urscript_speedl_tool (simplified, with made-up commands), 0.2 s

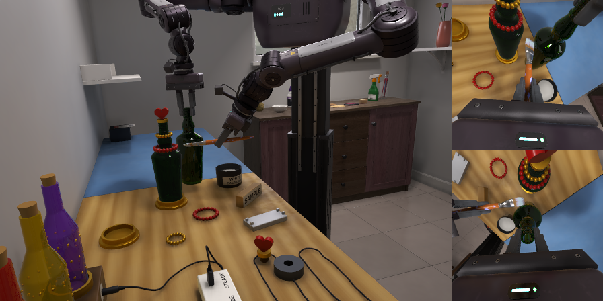R -134 163 1061, 0 100 1, -96 0 27, 26. L -34 247 980, -55 78 28, 20 -20 96, 10. Base. Camera 429, -2 27 96, 100 6 0

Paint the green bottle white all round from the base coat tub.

right: speedl(in_tool([0.000, 0.000, 0.000, 0.00, 0.00, 0.00]), a=5)
right: rq_move(255)
left: speedl(in_tool([-0.049, -0.016, 0.072, 0.00, 0.00, 0.00]), a=5)
left: rq_move(255)
set_base([0.000, 0.000, 0.00])
